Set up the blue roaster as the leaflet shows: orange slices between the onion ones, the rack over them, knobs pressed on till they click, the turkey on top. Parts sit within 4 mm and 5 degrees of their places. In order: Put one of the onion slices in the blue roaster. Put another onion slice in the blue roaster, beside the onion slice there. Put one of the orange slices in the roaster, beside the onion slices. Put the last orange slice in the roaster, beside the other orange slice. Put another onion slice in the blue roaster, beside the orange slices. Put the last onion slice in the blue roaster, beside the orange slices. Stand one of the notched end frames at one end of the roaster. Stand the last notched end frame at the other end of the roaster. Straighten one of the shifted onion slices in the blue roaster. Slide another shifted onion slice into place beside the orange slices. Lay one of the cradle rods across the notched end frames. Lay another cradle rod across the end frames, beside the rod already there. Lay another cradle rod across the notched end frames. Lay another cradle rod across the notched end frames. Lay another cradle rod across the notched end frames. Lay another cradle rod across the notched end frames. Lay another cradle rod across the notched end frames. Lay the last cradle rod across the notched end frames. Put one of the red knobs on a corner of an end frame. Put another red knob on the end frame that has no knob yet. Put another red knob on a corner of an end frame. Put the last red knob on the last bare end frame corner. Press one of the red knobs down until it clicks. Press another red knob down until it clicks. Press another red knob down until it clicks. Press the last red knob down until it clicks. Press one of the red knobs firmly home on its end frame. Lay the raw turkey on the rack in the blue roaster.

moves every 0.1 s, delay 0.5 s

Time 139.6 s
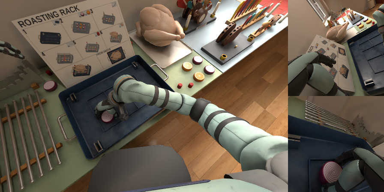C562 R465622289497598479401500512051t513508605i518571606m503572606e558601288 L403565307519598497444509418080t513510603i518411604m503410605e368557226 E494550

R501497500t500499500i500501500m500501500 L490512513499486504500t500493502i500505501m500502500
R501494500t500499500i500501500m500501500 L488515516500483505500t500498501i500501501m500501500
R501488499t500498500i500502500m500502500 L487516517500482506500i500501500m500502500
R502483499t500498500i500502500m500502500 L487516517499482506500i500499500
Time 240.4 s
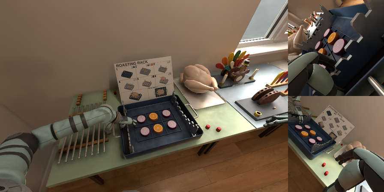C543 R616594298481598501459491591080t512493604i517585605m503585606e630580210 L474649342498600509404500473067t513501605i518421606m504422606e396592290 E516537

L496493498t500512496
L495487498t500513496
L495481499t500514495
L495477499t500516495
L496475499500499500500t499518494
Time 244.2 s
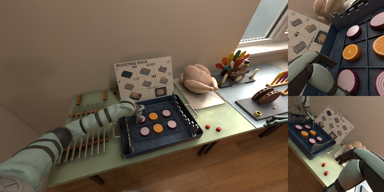C543 R616594298481598501459491591080t512493604i517585605m503585606e630580210 L493644359500600500449500414079t513507604i518416606m504415605e417599300 E516537

Lt500501500i500505500m500499500
Lt500498500i500501500m501502500
Lt500493500i500504500m501504500
Lt501486499i500507500m500505499
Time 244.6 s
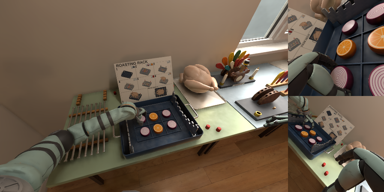C543 R616594297481598501459491591080t512493604i517585605m503585606e630580210 L493651358500600500449500414055t513494605i517425605m503428605e418602298 E516537

L498498499t501486499i500508500m500505499
L496496499t501485499i500509499m500506499
L494495498i500510499m500507499
L494498498
L495501499
L497501499
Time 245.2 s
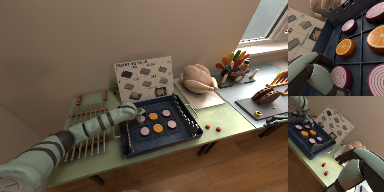C543 R616594298481598501459491591080t512493604i517585605m503585606e630580210 L493652358500600500449500414052t513493605i517429605m504428605e419602298 E516537

hold
hold
Lt500493500i500504500m500503500
Lt501500500i500500501m500500501
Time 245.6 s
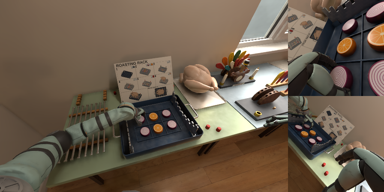C543 R616594297481598501459491591080t512493604i517585605m503585606e630580210 L491651358500600500449500414050t513493605i518430605m503429605e417602297 E516537

Lt500501500i500499500m500499500
Lt500501500i500499500m500499500
Lt500502500i500498499m500498499
Lt500502500i500497500m500497500
Lt500508500i500491500m500492500
Lt500512499i500488500m500488500
Lt499509500
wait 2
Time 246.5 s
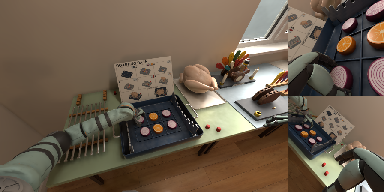C543 R616594298481598501459491591080t512493604i517585605m503585606e630580210 L491652358500600500449500414055t513495605i518428605m503427605e416602297 E516537

hold
L499497499
L499495499
L499491500
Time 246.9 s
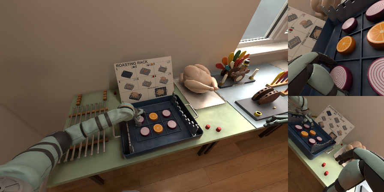C543 R616594298481598501459491591080t512493604i517585605m503585606e630580210 L491652358500600500449500414078t513506604i518416605m503416605e416602297 E516537

L499486500
L502484491
L506485476
L508487463
L510488455
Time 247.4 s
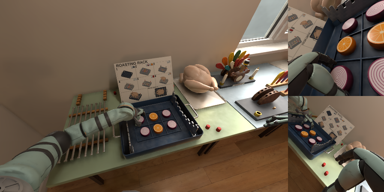C543 R616594298481598501459491591080t512493604i517585605m503585606e630580210 L491651358500600500449500414080t512507604i518415605m503415605e416602297 E516537

L509492460
L506501473
L503506486
L500503495
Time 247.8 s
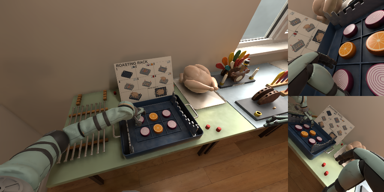C543 R616594297481598501459491591080t512493604i517585605m503585606e630580209 L492645353500600501449500414080t512507604i518415605m503414605e415601297 E516537

hold
hold
hold
L504505500t500494500i500507500m500506500
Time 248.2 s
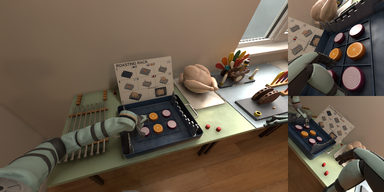C543 R616594298481598501459491591080t512493604i517585605m503585606e630580210 L495642339500600501449501414080t512507604i518415605m503414605e414606292 E516537

L508513501t500488500i500512500m500511500
L505516500t500488500i500512500m500512500
L501515500t500489500i500510500m500512500
L499509499t500495500i500505500m500505500
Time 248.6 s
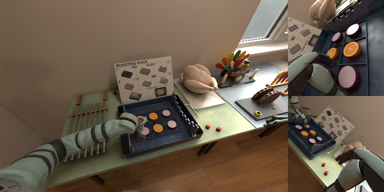C543 R616594298481598501459491591080t512493604i517585605m503585606e630580210 L496644336500600500449500414080t512507604i518415605m503414605e414606291 E516537

Lt500499500i499500500
Lt500493500i500503500
Lt501488500i500507500m500503500
Lt501485499i500510500m500504500
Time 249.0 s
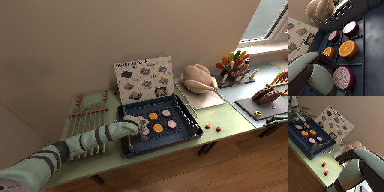C543 R616594298481598501459491591080t512493604i517585605m503585606e630580210 L498649337499600500449500414059t513497605i518426605m503424605e416608290 E516537

hold
Li499510499m501505499
L495498500
L492496500
L493499500
L494502500
L496502499
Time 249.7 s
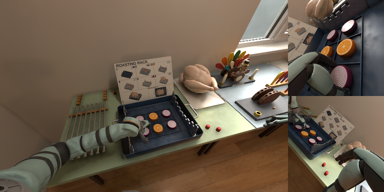C543 R616594298481598501459491591080t512493604i517585605m503585606e630580210 L498651337500600501449500414050t513492605i518429606m503429605e416609290 E516537

hold
hold
hold
Lt500493500i500505500m500502500
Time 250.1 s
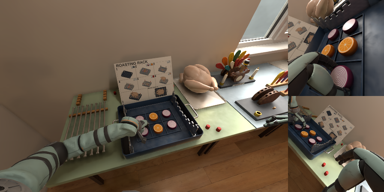C543 R616594298481598501459491591080t512493604i517585605m503585606e630580210 L496651337500600500449500414050t513492605i518430605m504429605e415608289 E516537

Lt500499500i500499500m500500501
Lt500501500m500499500
Lt500502500i500499500m500498500
Lt500502500i500498500m500498500
Lt500502500i500498500m500497500
